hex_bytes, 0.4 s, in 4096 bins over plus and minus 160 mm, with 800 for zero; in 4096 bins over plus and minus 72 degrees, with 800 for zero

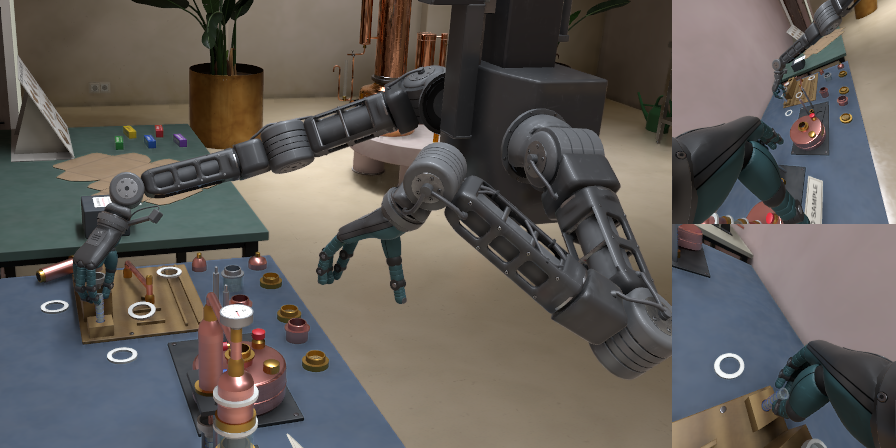R -448 767 1586, 0 100 0, -51 0 -86, 16, tips 15 31 125, 24 62 125, 6 63 126, -10 40 66. L 71 518 1149, 0 100 0, 82 0 -58, 96, tips 15 12 123, 21 -106 124, 4 -106 125, -13 -107 122. Base. Camera 851, 2 35 94, 100 -5 0

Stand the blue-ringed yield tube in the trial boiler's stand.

800800800800800800FFF80183A7FE8007D48058017D07FD800800800800800800800800800000800800800800800800800800800800800800800800800
